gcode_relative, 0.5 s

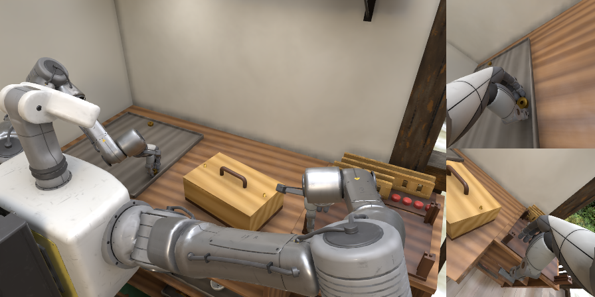R 446 -442 176, 0 0 -100, 100 9 0, 70, tips 12 8 134, 25 94 136, 6 94 135, -11 94 131. L 546 205 24, 0 0 -100, -93 -37 0, 28, tips 15 -28 134, 25 -73 135, 6 -73 135, -11 -73 131. Base. Camera -247 -572 866, 71 41 -57, 49 -87 -2

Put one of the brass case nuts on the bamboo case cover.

T1 G91 G1 X0.0 Y0.0 Z0.0 A0.0 B0.0 C0.0 S69.8
T2 G91 G1 X0.0 Y0.0 Z0.0 A0.0 B0.0 C0.0 S20.5
T2 M100 (thumb) -1.4 -0.7 0.2
T2 M100 (index) 0.1 2.9 0.2
T2 M100 (middle) 0.9 1.7 0.2
T2 M100 (ring) 0.0 6.4 0.0
